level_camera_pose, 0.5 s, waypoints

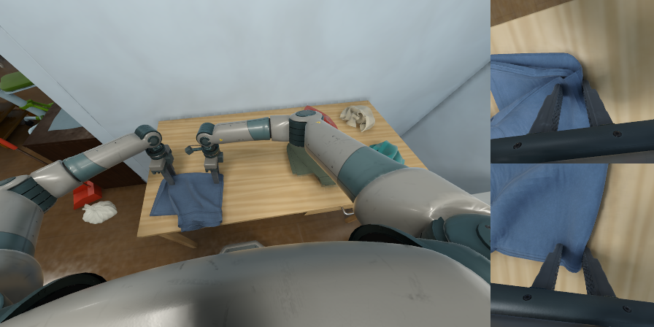R -137 707 368, 0 99 -17, -2 17 99, 35. L -349 706 361, 1 99 -17, -7 17 98, 35. Base. Head -9 57. Camera 1525, 0 84 54, 100 0 0
R466677342500599483498517599035 L413677340501599483493517598035 B500500500 E500500

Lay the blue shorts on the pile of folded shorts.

R466677340500598479498521598020 L413677338502598479493521597020
